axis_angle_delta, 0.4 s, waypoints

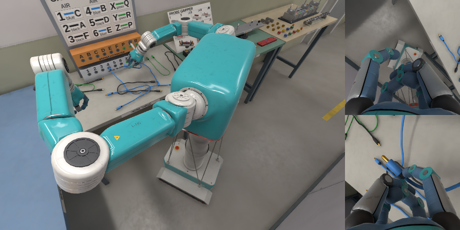R 545 -69 974, 56 32 -76, -66 -39 -65, 0, tips 0 16 98, 9 0 121, 0 -16 74, -8 0 121. L 407 397 1115, 19 -7 -98, 92 -33 20, 0, tips 0 -16 98, 15 0 123, 0 16 74, -15 0 123. Base. Camera -90 602 1597, 27 -56 -78, -89 -45 1

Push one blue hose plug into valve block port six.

right position: 2.2 -1.1 0.5; rotation: -0.01 -0.01 -1.00 22.2; thumb: 0.0 0.7 -1.3; index: -1.2 0.0 -0.7; middle: 0.0 -0.2 0.5; ring: 1.2 0.0 -0.7
left position: -0.1 0.1 0.0; thumb: 0.0 -0.7 -1.5; index: 0.0 0.0 0.0; middle: 0.0 0.1 0.5; ring: 0.0 0.0 0.0
base: 0.0 0.0 0.0
